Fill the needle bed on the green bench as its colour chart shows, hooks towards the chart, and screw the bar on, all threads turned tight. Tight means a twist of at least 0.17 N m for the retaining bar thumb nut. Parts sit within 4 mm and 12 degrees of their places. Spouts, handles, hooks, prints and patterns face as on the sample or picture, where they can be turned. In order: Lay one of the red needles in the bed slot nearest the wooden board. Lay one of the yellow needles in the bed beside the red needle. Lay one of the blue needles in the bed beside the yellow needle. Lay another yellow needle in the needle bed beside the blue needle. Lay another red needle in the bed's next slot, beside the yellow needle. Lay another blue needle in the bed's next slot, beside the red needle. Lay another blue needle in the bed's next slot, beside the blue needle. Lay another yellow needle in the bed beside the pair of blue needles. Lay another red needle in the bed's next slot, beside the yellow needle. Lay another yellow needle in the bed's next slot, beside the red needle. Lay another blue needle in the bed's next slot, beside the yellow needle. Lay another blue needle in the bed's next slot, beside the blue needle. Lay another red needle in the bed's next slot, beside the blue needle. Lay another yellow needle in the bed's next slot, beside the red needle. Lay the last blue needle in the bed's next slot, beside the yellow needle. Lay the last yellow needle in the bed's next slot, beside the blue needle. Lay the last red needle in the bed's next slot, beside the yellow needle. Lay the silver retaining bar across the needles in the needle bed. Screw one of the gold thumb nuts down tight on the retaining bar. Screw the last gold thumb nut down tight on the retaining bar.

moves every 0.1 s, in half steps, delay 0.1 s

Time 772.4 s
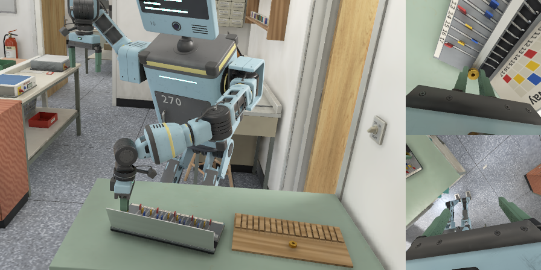C521 R394585614500600500409500542110e378530689 L450679519499600499503499400023e520606548

L499500502500520500500
L499500502500552500500
L499500502500582500500
L499500502500602500500
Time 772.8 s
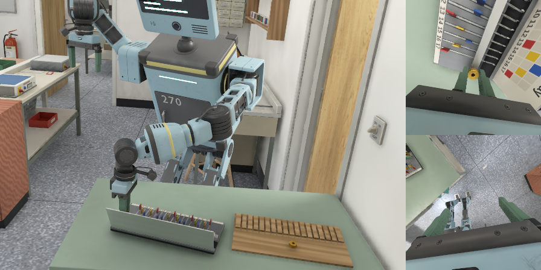C521 R394585614500600500409500542110e378530689 L450679519499600499478498402023e521606548

L499500502501614498500
L499500502499618498500
L499500504499620498500
L501500504499620498500
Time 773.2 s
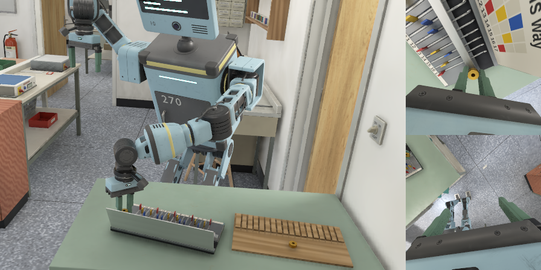C521 R394585614500600500409500542110e378530689 L450679519499600498408498460023e520606548

L501500504501618498500
L501500504501618498500
L503500505501620498500
L503500505499620496500
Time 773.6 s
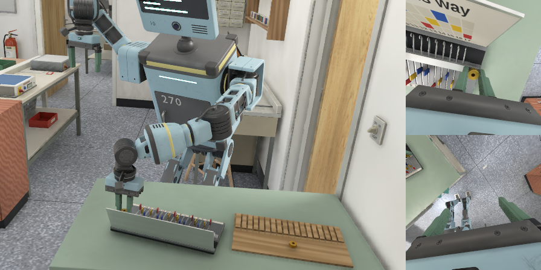C521 R394586614500600500409500542110e378530689 L450679519498600498406499533023e520606548

L503500505499618496500
L503500503499618496500
L503500503499620496500
L503500503499620496500
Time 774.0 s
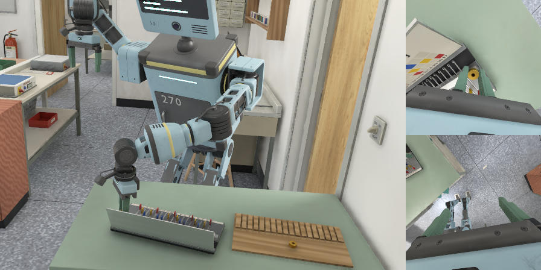C521 R394586614500600500409500542110e378530689 L449679519498600499464501593023e520606548

L504500501499618496500
L504500501499618498500
L504500501499618498500
L504500501497618497500
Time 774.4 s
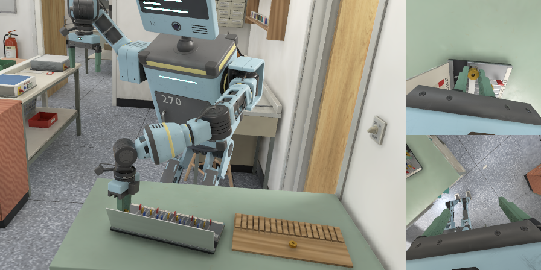C521 R394586614500600500409500542110e378530689 L449679520498600499548502588023e520606549

L504500501497620497500
L504500499499620498500
L502500499499618498500e499492498
L502500499499618498500
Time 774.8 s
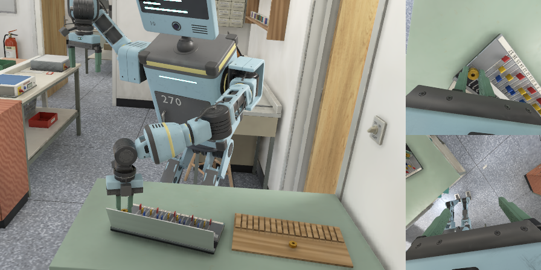C521 R394585614500600500409500542110e378530689 L450679520498600499598502520023e520605548

L502500499499618498500
L502500499499618498500
L500500500499608498500
L500500500499588498500
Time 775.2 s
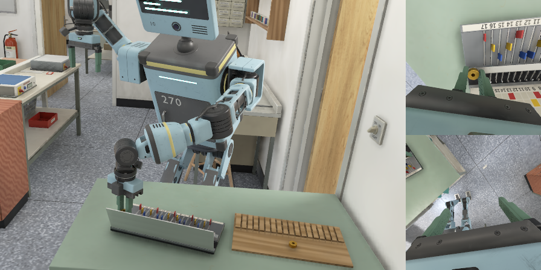C521 R394585614500600500409500542110e378531689 L450679520498600499579501438023e521605548

L500500500499560498500
L500500500499528498500
hold
hold
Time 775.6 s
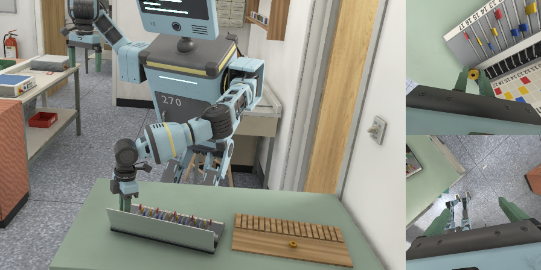C521 R394585614500600500409500542110e378531689 L450679520498600499552500414023e521605548

L500500500499500498510
L500500500499500498507
hold
hold
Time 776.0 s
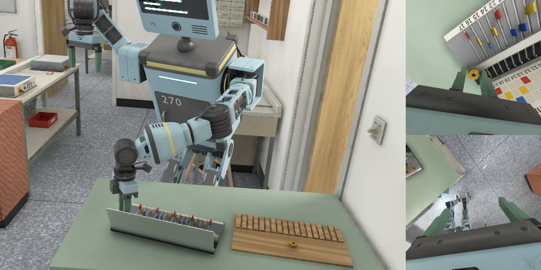C521 R394585614500600500409500542110e378531689 L450679520499600499551500414030e520605548

L500500500498494499500
L500500500500466500500
L500500500500434500500
L500500500500406500500
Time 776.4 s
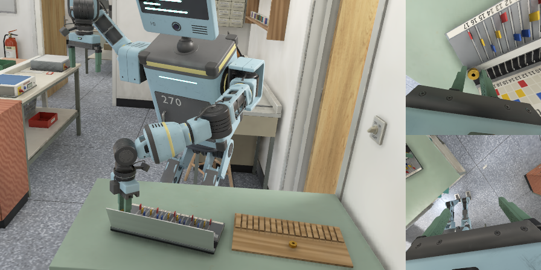C521 R394585614500600500409500542110e378531689 L450679520499600498565499424030e520605548

L500500500499390502500
L500500500499384502500
L501502498499382502500
L500500500499382502500
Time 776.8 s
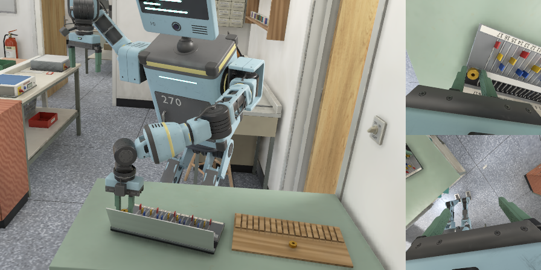C521 R394585614500600500409500542110e378531689 L450679520500600498600500494030e520605548

L500500500499382502500e500494500
L500500500499384502500
L500500500499384502500
L500500500499382502500
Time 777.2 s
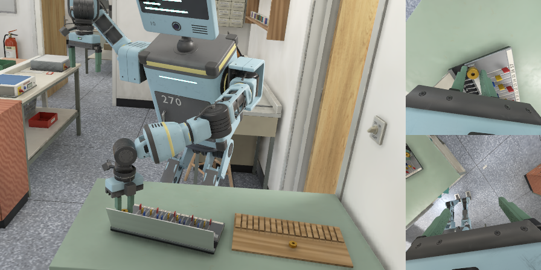C521 R394585614500600500409500542110e378530689 L450679520499600498569502572030e520604548

L500500500499382502500
L500500500499382502500
L500500500499382502500
L500500500499384502500
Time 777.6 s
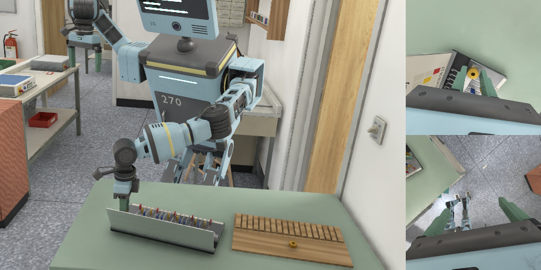C521 R394585614500600500409500542110e378530689 L450679520499600498489502599030e520605548

L500500500499384502500
L500500500499382502500
L500500500501382502500
L500500500501382502500
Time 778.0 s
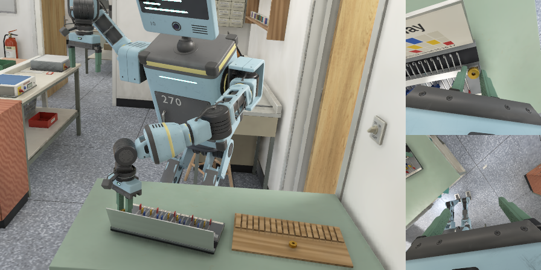C521 R394585614500600500409500542110e378530689 L450679520499600499412500547030e520606548

L502500501499382502500
L502500501500384500500e498494499
L500500500502384501500
L498498499499384502500
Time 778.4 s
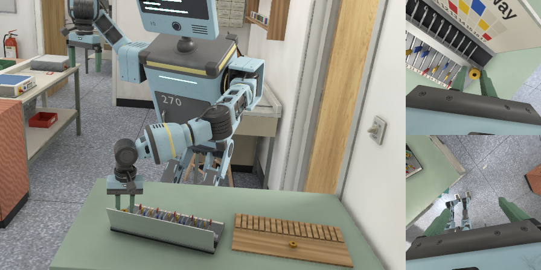C521 R394585614500600500409500542110e378530689 L450679520499600499404499474030e521606548

L500500500499382502500
L500500500499382502500
L500500500502386501500
L500500500502402501500
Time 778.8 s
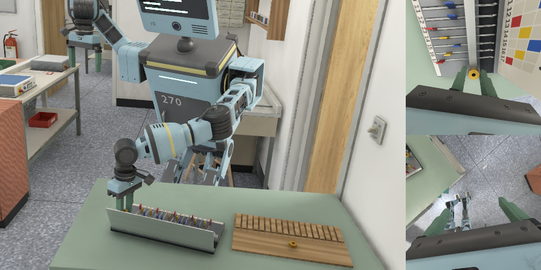C521 R394585614500600500409500542110e378530689 L450679520499600499467498406030e520606548

L500500500500424500470
L500500500500458500500
hold
L499500502500498500500
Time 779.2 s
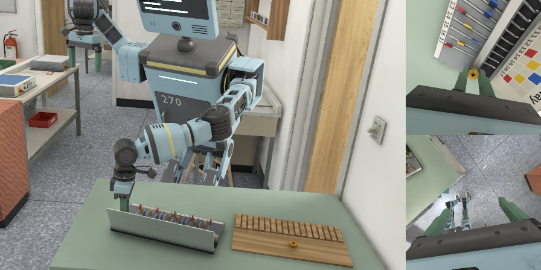C521 R394585614500600500409500542110e378530689 L450679519499600499502499400023e520606548

L499500502500506500500
L499500502500534500500
L499500502500566500500
L499500502500594500500
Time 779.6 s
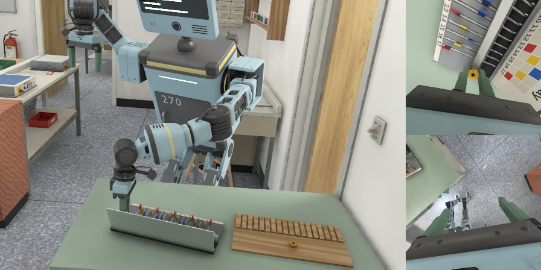C521 R394585614500600500409500542110e378530689 L450679519499600499486498401023e520606548

L499500502501612498500
L499500502501618498500
L499500502501618498500
L501500504501618498500
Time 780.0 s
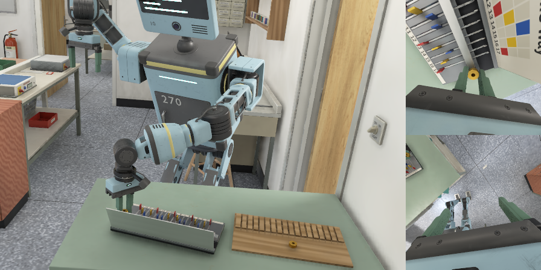C521 R394585614500600500409500542110e378530689 L450679519499600499413498450023e520606549

L501500504499618498500
L501500504499620498500
L501500504501620498500
L503500505501620496500
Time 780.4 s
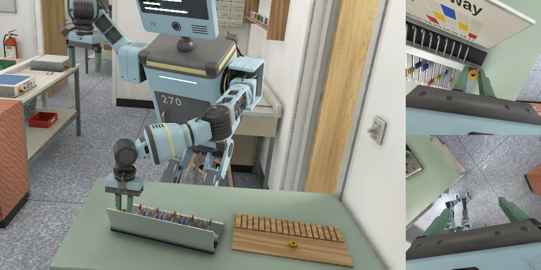C521 R394586614500600500409500542110e378530689 L450679519498600498403499523023e520606548

L503500505501620496500
L503500503499620496500
L503500503499618496500
L503500503499618496500
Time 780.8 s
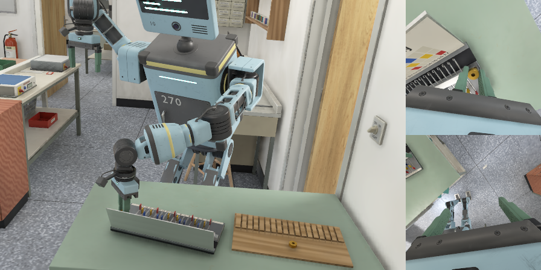C521 R394586614500600500409500542110e378530689 L449680519498600498455500589023e520606548

L503500503499618496500
L504500501499620496500e496492501
L504500501499620496500
L504500501499620498500
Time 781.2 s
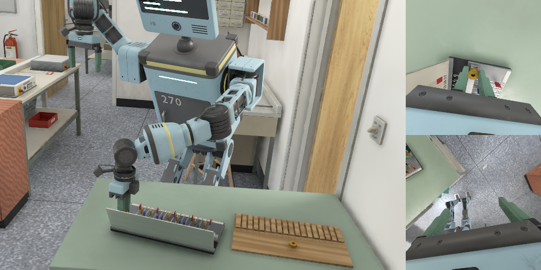C521 R394585614500600500409500542110e378530689 L449680520499600499539502592023e520605549

L504500501499618498500
L504500499499618498500
L502500499499618498500
L502500499499618498500
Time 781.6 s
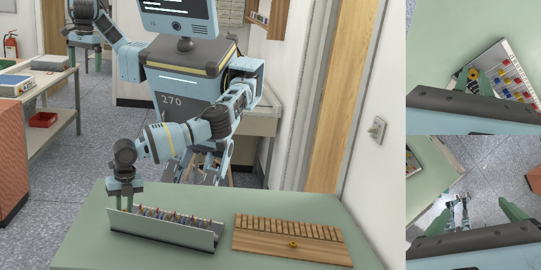C521 R394585614500600500409500542110e378530689 L450680520499600499595502530023e520605548

L502502499499618498500
L502502499499618496500
L501502498499614496500
L500502500499598496500
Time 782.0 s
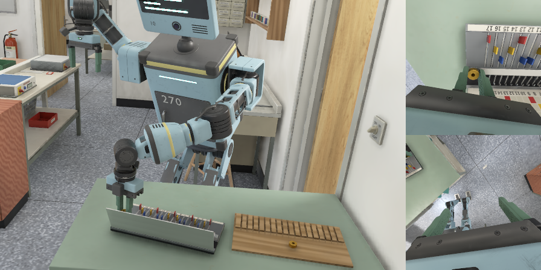C521 R394585614500600500409500542110e378530689 L450680520499600499585501447023e520605548

L500502500499576498500
L500500500499544498500
hold
hold
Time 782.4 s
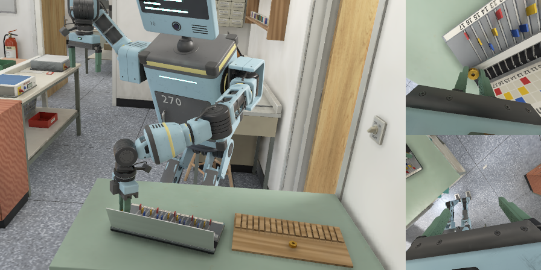C521 R394585614500600500409500542110e378530689 L450680520499600499552500415023e520605548

hold
L500500500499500498510
L500500500499500498508
hold
hold
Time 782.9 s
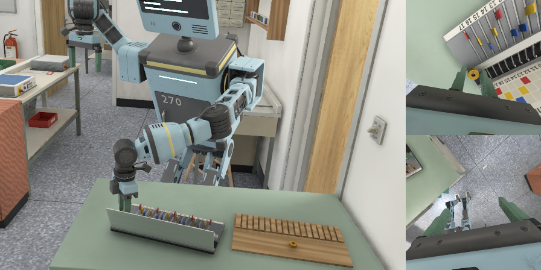C521 R394585614500600500409500542110e378530689 L450680520499600499552499415031e520605549

L500500500500482500500
L500502500499450502500
L500502500499418502500
L500500500499398502500
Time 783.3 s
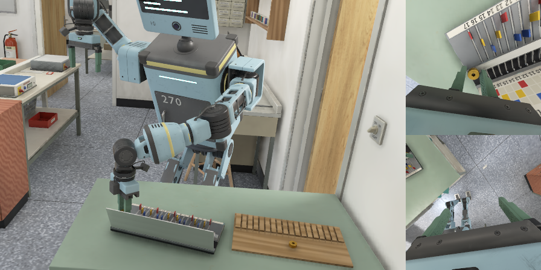C521 R394585614500600500409500542110e378530689 L450680520499600498565499424031e520605549

L500498500499388502500
L500500500499384502500e498494499
L500500500499382502500
L500500500499382502500
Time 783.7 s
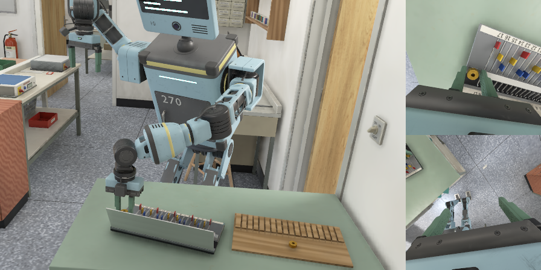C521 R394585614500600500409500542110e378530689 L450680520499600498600501494031e520605549

L500500500501382502500
L500500500499382502500
L500500500499382502500
L500500500499384502500
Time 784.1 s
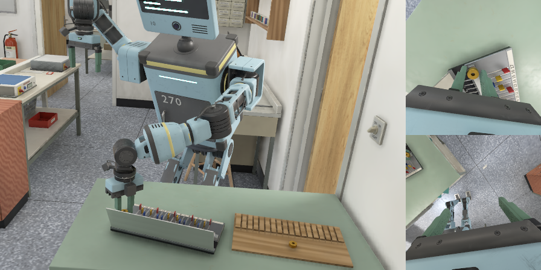C521 R394585614500600500409500542110e378530689 L450680520499600498569502573031e520605549

L501500498499384502500
L500500500499382502500
L500500500499382502500
L500500500501382502500
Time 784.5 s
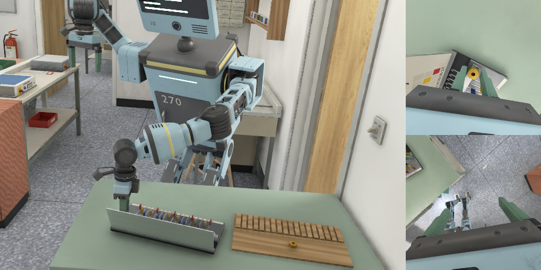C521 R394585614500600500409500542110e378530689 L450680520499600498490502599031e520605549

L500500500501384502500
L500500500499384502500e501494498
L500498500500384500500
L500498500499382502500
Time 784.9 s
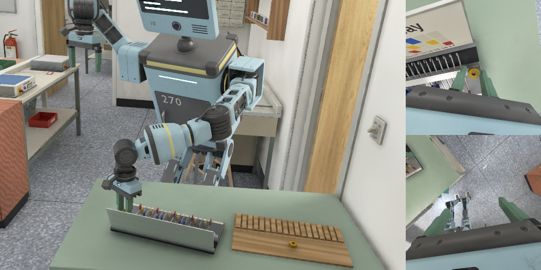C521 R394585614500600500409500542110e378530689 L450680520499600499418500557031e520606549

L500500500499382502500
L502502501501382502500
L500500500502384501500
L500500500500384500500
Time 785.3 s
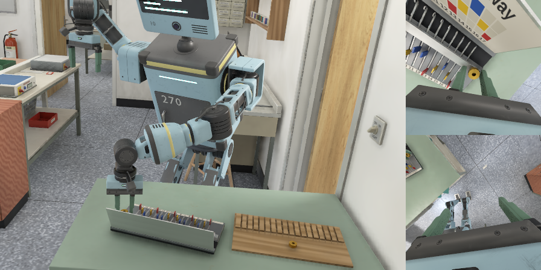C521 R394585614500600500409500542110e378530689 L450680520498600499404498473031e521606548

L498498501499382502500
L500500500499382502500
L502500501502394501500
L500500500502412501500
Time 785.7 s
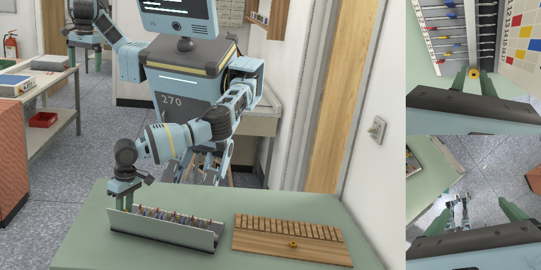C521 R394585614500600500409500542110e378530689 L450680520499600498458498409031e521606548

L500500500500440500469
L500500500500472500500
hold
hold
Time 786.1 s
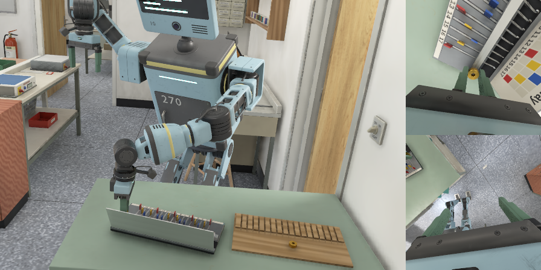C521 R394585614500600500409500542110e378530689 L450680519499600499502499400023e520606549

L499500502500518500500
L499500502500550500500
L499500502500582500500
L499500502501604498500
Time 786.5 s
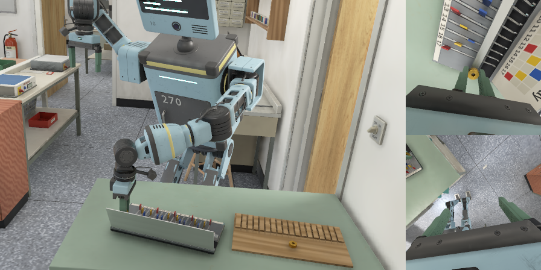C521 R394585614500600500409500542110e378530689 L450680519499600499486498401023e521606549

L499500502501616498500
L501500502499620498500
L501500502499620498500
L501500502499618498500e498492499
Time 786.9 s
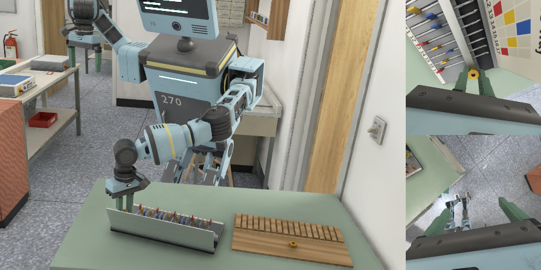C521 R394585614500600500409500542110e378530689 L450680519498600499419498441023e520606548

L501500504501618498500
L501500504501618498500
L501500504499620496500
L503500503499620496500
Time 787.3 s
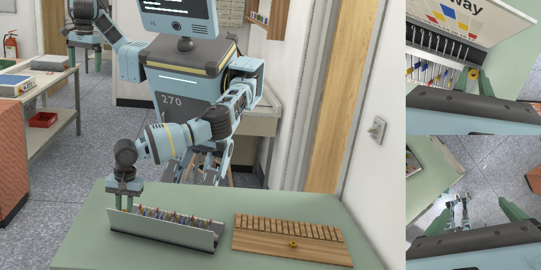C521 R394585614500600500409500542110e378530689 L450680519498600499403498523023e520605548

L503500503499620496500
L503500503499618496500
L503500503499618496500
L503500503499618496500
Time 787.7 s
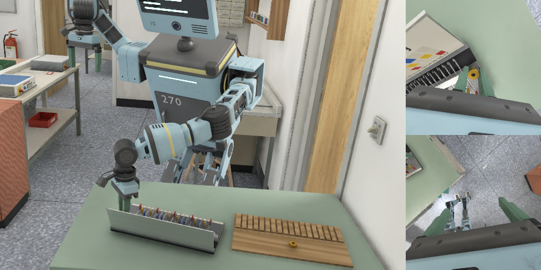C521 R394586614500600500409500542110e378530689 L449680519498600499455500589023e520605549

L504500501499618496500
L504500501499620496500
L504500501499620498500
L504500501499618498500
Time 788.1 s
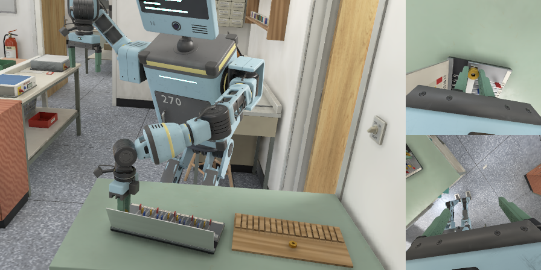C521 R394585614500600500409500542110e378530689 L450680520499600499539502592023e520605549

L504500501499618498500
L502500499499618498500
L502500499499618498500
L502500499499620498500
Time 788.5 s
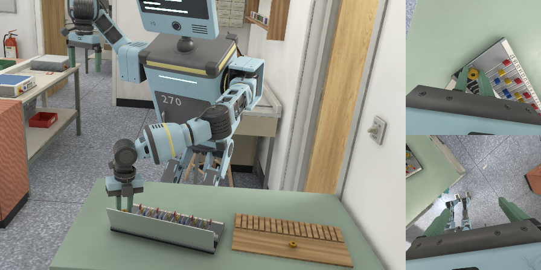C521 R394585614500600500409500542110e378530689 L450680520498600499595502531023e520605549

L502500499499618496500
L502500499499618496500
L500500500499606496500
L500500500499588498500
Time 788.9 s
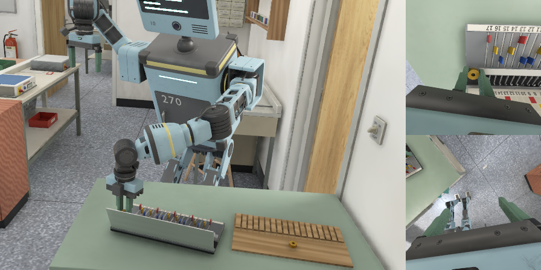C521 R394585614500600500409500542110e378530689 L450680520498600499584501446023e520605549

L500500500499560498500
L500500500499528498500
hold
hold
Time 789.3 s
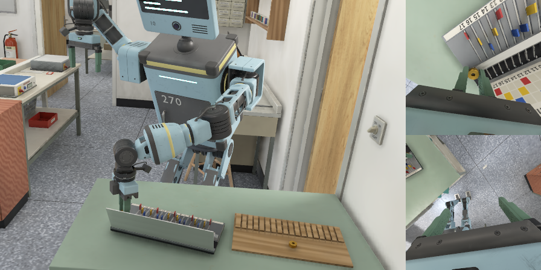C521 R394585614500600500409500542110e378530689 L450680520499600499552500415023e520605549

L500500500498500499510
L500500500498500499508
hold
hold
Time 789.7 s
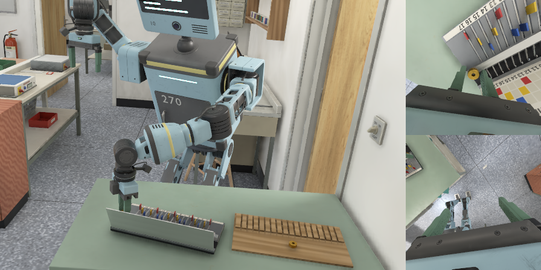C521 R394585614500600500409500542110e378530689 L450680520499600499552499414031e520605549

L500500500500494500500
L500500500500466500500
L500500500500434500500
L500502500500406500500e496494501
